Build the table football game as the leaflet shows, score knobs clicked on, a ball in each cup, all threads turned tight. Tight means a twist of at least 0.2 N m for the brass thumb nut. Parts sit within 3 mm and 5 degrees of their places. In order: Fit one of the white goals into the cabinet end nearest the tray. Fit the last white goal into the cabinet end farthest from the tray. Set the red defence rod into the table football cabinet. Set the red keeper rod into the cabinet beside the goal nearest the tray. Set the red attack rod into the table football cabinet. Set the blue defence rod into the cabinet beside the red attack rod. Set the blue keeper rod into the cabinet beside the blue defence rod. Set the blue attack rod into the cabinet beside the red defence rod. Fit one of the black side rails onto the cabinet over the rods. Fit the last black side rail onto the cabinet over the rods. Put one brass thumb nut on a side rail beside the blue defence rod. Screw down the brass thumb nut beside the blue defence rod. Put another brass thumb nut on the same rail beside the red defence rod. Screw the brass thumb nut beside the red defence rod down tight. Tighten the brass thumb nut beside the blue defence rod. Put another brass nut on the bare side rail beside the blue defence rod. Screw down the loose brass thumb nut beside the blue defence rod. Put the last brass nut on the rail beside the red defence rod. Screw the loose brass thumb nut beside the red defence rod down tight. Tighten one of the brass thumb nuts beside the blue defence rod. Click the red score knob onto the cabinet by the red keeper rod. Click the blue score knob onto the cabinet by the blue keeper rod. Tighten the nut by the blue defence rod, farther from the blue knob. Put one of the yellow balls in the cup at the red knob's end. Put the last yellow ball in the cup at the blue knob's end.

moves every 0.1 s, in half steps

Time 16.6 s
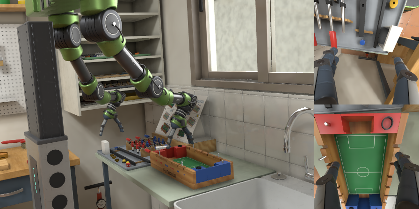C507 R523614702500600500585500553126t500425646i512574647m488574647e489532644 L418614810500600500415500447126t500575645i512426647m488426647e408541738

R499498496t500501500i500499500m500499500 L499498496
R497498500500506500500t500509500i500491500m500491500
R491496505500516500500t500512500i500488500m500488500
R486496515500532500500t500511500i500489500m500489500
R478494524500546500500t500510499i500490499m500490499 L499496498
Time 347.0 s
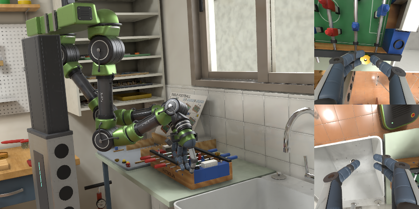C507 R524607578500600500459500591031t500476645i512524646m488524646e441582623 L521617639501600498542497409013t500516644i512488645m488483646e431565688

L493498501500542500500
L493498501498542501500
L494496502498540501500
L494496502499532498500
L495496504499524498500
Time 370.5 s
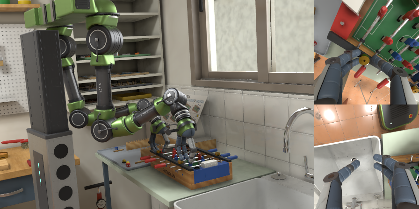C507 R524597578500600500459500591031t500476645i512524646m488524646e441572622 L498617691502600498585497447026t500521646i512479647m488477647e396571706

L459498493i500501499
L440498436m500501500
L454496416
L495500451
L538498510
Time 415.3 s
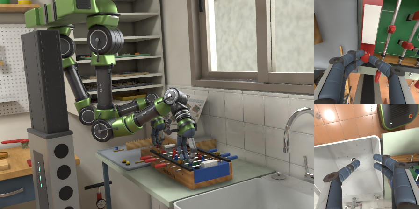C507 R524597578500600500459500591031t500476645i512524646m488524646e441572623 L495614710494600505546507412009t500513644i512486646m488487646e405569710

L498500501t500475487i500525488
hold
hold
hold
hold
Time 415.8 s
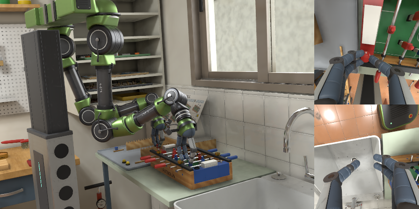C507 R524597579500600500459500591031t500476645i512524646m488524646e441572623 L495614710494600505546507412009t500513644i512487646m488487646e405569710

L499502498
L499504498
L499506498
L497506500
hold
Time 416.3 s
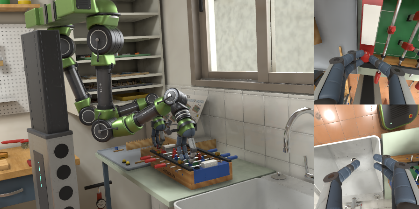C507 R524597579500600500459500591031t500476645i512524646m488524646e441572623 L495615710494600505546507412009t500513644i512487646m488487646e405569710

L494504500
L496504498
L499502498
L500502500
hold
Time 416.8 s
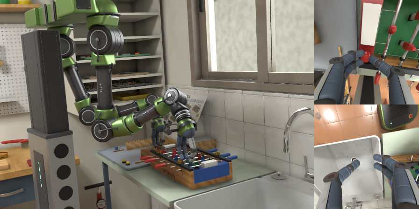C507 R524597579500600500459500591031t500476645i512524646m488524646e441572623 L495616710494600505546507412009t500513644i512487646m488487646e405569710

L498500501
L497500503
hold
L496502501
L497504500
L497506500
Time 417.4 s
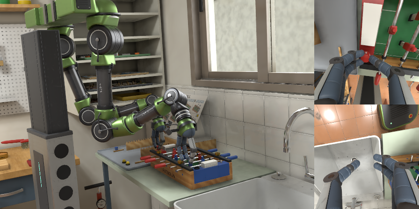C507 R524597578500600500459500591031t500476645i512524646m488524646e441572623 L495617710494600505546507412009t500513644i512487646m488487646e405569710

L497508500
L497508500
L497508500
L497506500
hold
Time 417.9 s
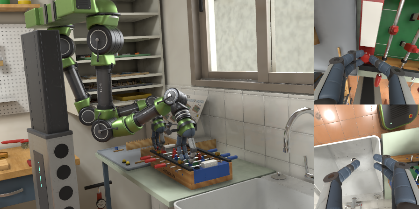C507 R524597578500600500459500591031t500476645i512524646m488524646e441572623 L495618710494600505546507412009t500513644i512487646m488487646e405569710

L497498500
hold
hold
hold
hold
hold
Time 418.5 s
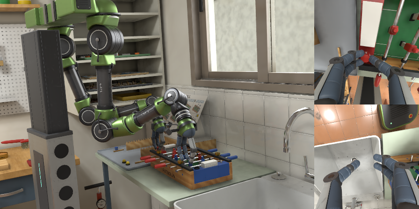C507 R524597579500600500459500591031t500476645i512524646m488524646e441572623 L495618710494600505546507412009t500513644i512487646m488487646e405569710

L497504500
L497508500
L497512500
L497516500
L497520500
L497522500
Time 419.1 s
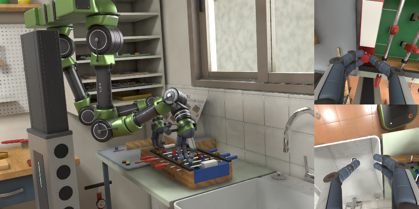C507 R524597578500600500459500591031t500476645i512524646m488524646e441572623 L495619710494600505546507412009t500513644i512486646m488487646e405569710

Lt500473484i500524489m500524488
hold
hold
L496514501
L496506501
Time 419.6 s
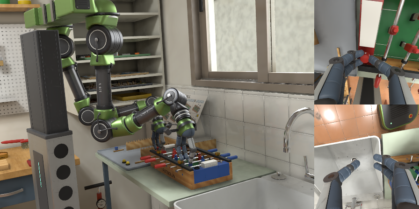C507 R524597578500600500459500591031t500476645i512524646m488524646e441572623 L495619710495600505546507412009t500512643i512486646m488486646e405569710

L497502503
L497498503t500480490i500519492m500519492
Lt500493497i500507498m500507498
Lt500501500i500499500m500499500
Lt500501500i500498500m500498500
L497500500t500502500i500497500m500497500
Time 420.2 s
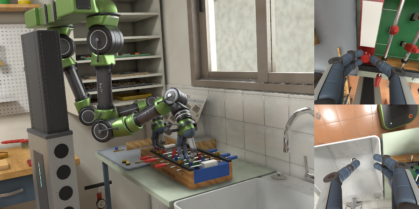C507 R524597578500600500459500591031t500476645i512524646m488524646e441572622 L495619710494600505546507412014t500515644i512484646m488484647e405569710

Lt500503500i500496500m500496500
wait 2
L497498500t500502501i500498500m500498500
Lt500503501i500498500m500498500
Lt500504501
Lt500503501
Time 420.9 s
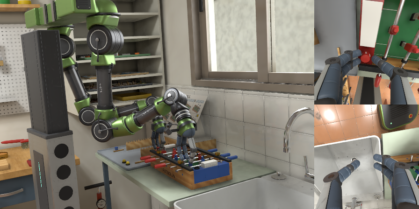C507 R524597578500600500459500591031t500476645i512524646m488524646e441572623 L495619710494600505546507412024t500521645i512479646m488479647e405569710

L497496500t500502501
L497482500
L494468502500498500500t500502500i500499500m500499500
L483458514500494500500
L465456530499488498500t500501500i500499500m500499500
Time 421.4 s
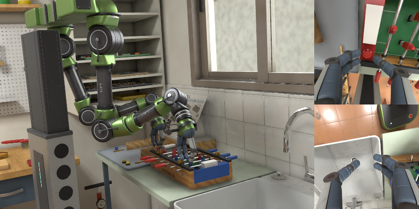C507 R524597578500600500459500591031t500476645i512524646m488524646e441572623 L494614711494600505548507413028t500523645i512478646m488478647e404569710

L439460552499480498500
L418468570499474498500
L404478585499468498500
L398484590499466498500
L396488591500464497500
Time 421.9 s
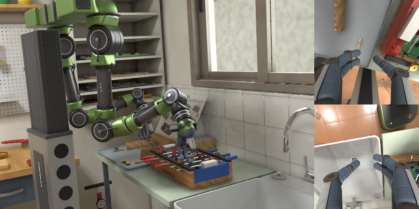C507 R524597579500600500459500591031t500476645i512524646m488524646e441572623 L476608727495600502565505424028t500523645i512478646m488478647e390572710

L396492591502464499500
L398496590502464499500
L397498588500464500500
L395498590499464498500
L396498591500464497500
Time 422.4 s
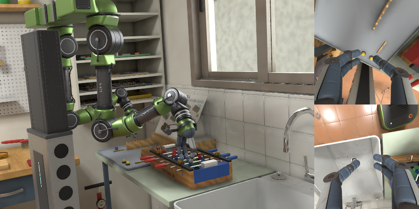C507 R524597579500600500459500591031t500476645i512524646m488524646e441572622 L454607747497600500583503445028t500523645i512478646m488478647e377572704

L395500592502464499500
L396500591502464499500
L396500591502464499500
L396500591502466499500
L396500594502466499500
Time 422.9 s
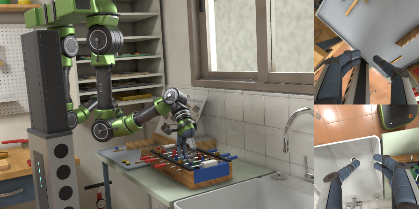C507 R524597579500600500459500591031t500476645i512524646m488524646e441572622 L432607766499600499595500469028t500523645i512478646m488478647e376572698

L398500590502466499500
L405500583503468500500
L418500573503472500500
L437500556501478502500
L457500539501484502500
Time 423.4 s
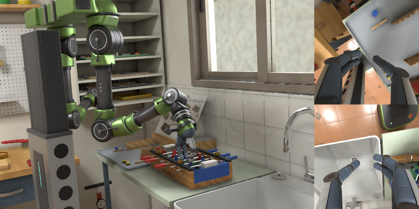C507 R524597579500600500459500591031t500476645i512524646m488524646e441572622 L414607782500600499599500490028t500523645i512478646m488478647e380572701

L477500519
hold
L496498501
hold
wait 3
L500500500
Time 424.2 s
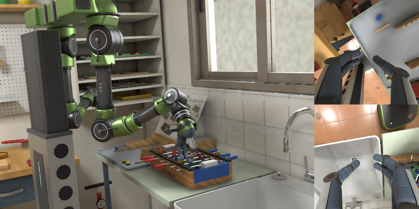C507 R524597579500600500459500591031t500476645i512524646m488524646e441572622 L412607784500600500600500492028t500523645i512478646m488478647e380572703

L502500499
hold
hold
hold
B500499499
B498492494
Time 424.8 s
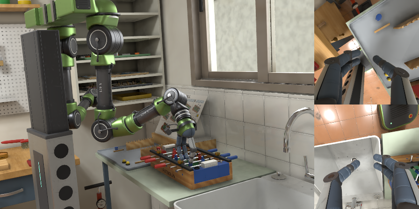C507 R524597579500600500459500591031t500476645i512524646m488524646e441572622 L413607784500600500600500492028t500523645i512478646m488478647e380572703

B493479485
B488464475
B484453467
B482447463
B482447463
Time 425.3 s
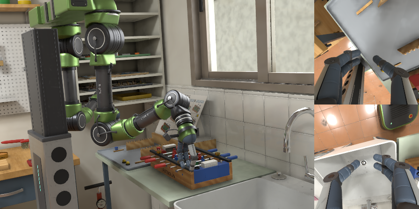C507 R523597548500600500468500595031t500476645i512524646m488524646e445572599 L431607763500600500598500483028t500523645i512478646m488478647e391572685

B484452466
L495504510499500498500 B487462473
B492476482
hold
hold
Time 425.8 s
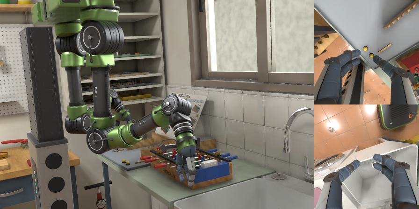C507 R520597519501600500476500597031t500476645i512524646m488524646e445572579 L446606741500600501597500474028t500523645i512478646m488478647e401572669

hold
hold
hold
hold
hold
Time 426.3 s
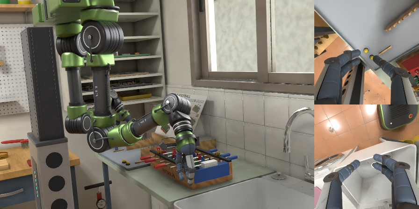C507 R520597522500600500476500597031t500476645i512524646m488524646e446572579 L446607743500600500597500474028t500523645i512478646m488478647e400572669

hold
hold
hold
hold
hold
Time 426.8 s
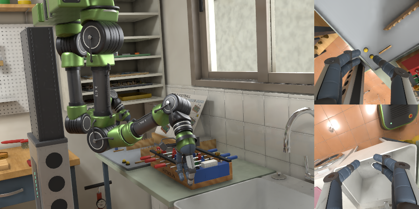C507 R520596522500600500476500597031t500476645i512524646m488524646e446572579 L446607743500600500597500474028t500523645i512478646m488478647e400572669

L497498500
L493502511500494500500
L489506528500488500500
L482512552500478500500
L476516573500468500500
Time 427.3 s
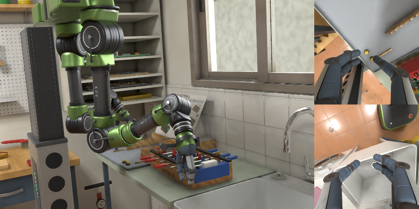C507 R520597521500600500476500597031t500476645i512524646m488524646e446572579 L445608747500600500598500480028t500523645i512478646m488478647e401572671

L469522593500460500500
L465524606500454500500
L460526613502452499500
L460528616503450500500
L460528616503450500500
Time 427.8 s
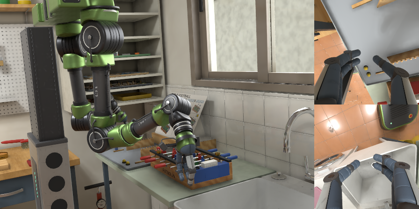C507 R520597521500600500476500597031t500476645i512524646m488524646e446572579 L438613770500600499599500514028t500523645i512478646m488478647e404571684

L461530615501450502500
L461532615501450502500
L463534613501450502500
L463536613503450500500
L463540608503452500500
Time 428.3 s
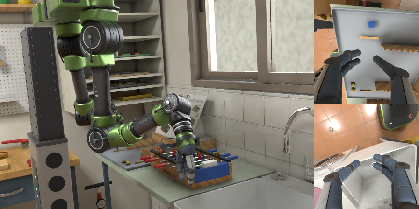C507 R520596521500600500476500597031t500476645i512524646m488524646e446572579 L430621795500600499587500549028t500523645i512478646m488478647e405568701

L469542593503460500500
L474542575503468500500
L484538546503478500500
L491532523
L497520505
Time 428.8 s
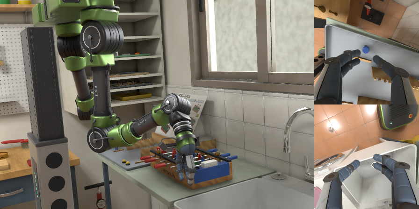C507 R520596522500600500476500597031t500476645i512524646m488524646e446572579 L425630810500600500574500567028t500523645i512478646m488478647e405563712

hold
hold
hold
L499498498500500500500
hold
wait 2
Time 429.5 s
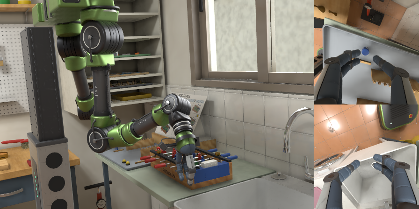C507 R520596521500600500476500597031t500476645i512524646m488524646e446572579 L425631810500600500574500568028t500523645i512478646m488478647e405563713

L500498497
hold
hold
L499498496
hold
hold
L500496497
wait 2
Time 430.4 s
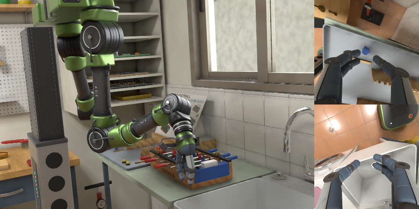C507 R520596521500600500476500597031t500476645i512524646m488524646e446572579 L425631810500600500574500568028t500523645i512478646m488478647e405563712

L499508498
L497518500
L496530501
L496536501
L497534500
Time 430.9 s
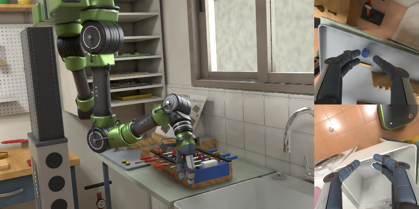C507 R520596521500600500476500597031t500476645i512524646m488524646e446572579 L424635810500600500574500568028t500523645i512478646m488478647e405563714

L497526500
L499514498
hold
hold
Lt500496500i500504500m500504500
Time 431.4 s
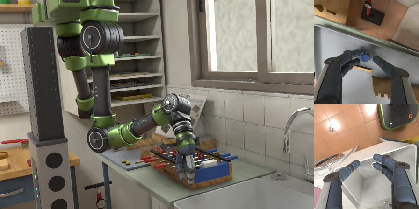C507 R520596521500600500476500597031t500476645i512524646m488524646e446572579 L424639810500600500574500568028t500523645i512478646m488478647e405562715

Lt500488500i500512500m500512500
Lt500496500i500502500m500502500
Lt500488496i500510497m500511497
Lt500497499i500502499m500503499
Lt500486495i500512496m500512496
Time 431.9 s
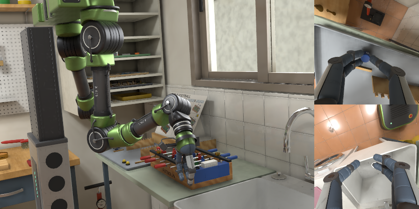C507 R520596521500600500476500597031t500476645i512524646m488524646e446572579 L424639810500600500574500568013t500515645i512485646m488485646e405562715

Lt500476488i500520492m500520492
Lt500471483i500525489m500525488
hold
Li500525488
Lt500474485
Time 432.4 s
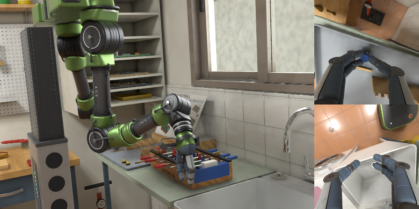C507 R520596521500600500476500597031t500476645i512524646m488524646e446572579 L424639810500600500574500568009t500512643i512485646m488487646e405562715

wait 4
L497498500
hold
hold
Lt500475486
hold
hold
L500482497
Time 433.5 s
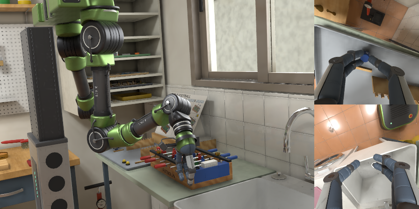C507 R520596521500600500476500597031t500476645i512524646m488524646e446572579 L424639810500600500574500568009t500512643i512485646m488487646e405562715

L502464496
L510436487500502500500
L519418470500506500500
L540412448500514500500
L557416428498518501500
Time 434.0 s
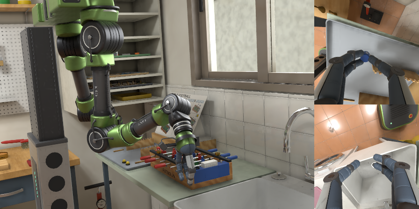C507 R520596522500600500476500597031t500476645i512524646m488524646e446572579 L429625805500600500577500564009t500512643i512485646m488487646e405565709

L569432412498522501500
L577446403498524501500
L580462397497528500500
L584470395497528500500
L585478393497528500500
